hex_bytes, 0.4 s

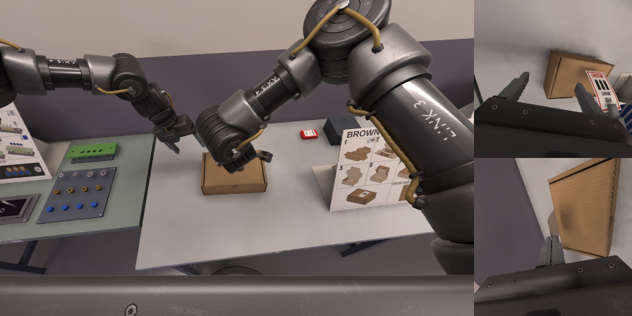R -11 498 390, -3 77 64, 4 64 -77, 0. L -165 530 427, 31 95 1, 95 -31 5, 90. Base. Head 0 54. Camera 687, 0 81 58, 100 0 0

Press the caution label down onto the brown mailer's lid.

80895592A800800800FF38098DF89C8008008008FC800800800800800
